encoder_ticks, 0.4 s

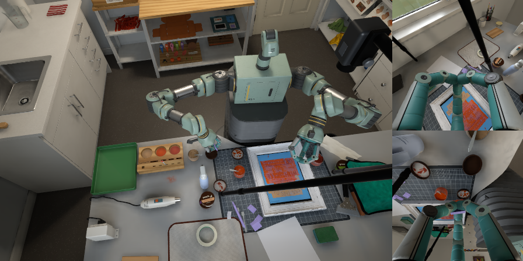R joints 102 70 -87 124 -97 101 48, 369 -262 199, -3 34 -94, -91 38 17, 1, tips 0 -8 146, 7 0 146, -9 7 147. L joints 102 31 -61 109 -142 102 -51, 570 55 425, 71 -39 -59, -25 -92 31, 0, tips 0 7 132, 7 -4 133, -7 -4 133. Torso joints 263. Base. Camera 950 -287 1280, -53 -5 -84, 0 100 -7
3206,2841,1060,3456,942,3200,2600,1,0,-8,146,7,0,146,-9,7,147,3209,2404,1356,3288,437,3206,1469,0,0,7,132,7,-4,133,-7,-4,133,263,0,0,2048

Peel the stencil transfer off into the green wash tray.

3205,2841,1060,3456,941,3199,2600,0,0,2,140,-8,-5,136,7,-5,136,3390,2398,1236,3344,361,3447,1682,0,0,5,131,4,-1,131,-3,-2,130,264,0,0,2048
